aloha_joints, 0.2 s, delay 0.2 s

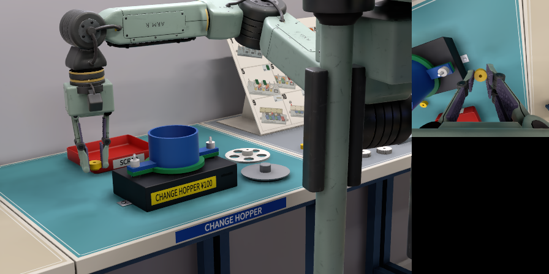R joints -1 109 -86 99 -71 91 -78, 532 399 94, 0 -1 -100, 3 100 -1, 24. Torso joints 606. Base. Camera -683 594 479, 91 -31 -28, -34 -94 -3
[-0.015, 1.908, -1.508, 1.729, -1.231, 1.583, -1.360, 0.20, 0.606, 0.000, 0.000, 0.000]

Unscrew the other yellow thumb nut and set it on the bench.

[-0.067, 1.889, -1.636, 1.720, -1.271, 1.460, -0.562, 0.00, 0.605, 0.000, 0.000, 0.000]
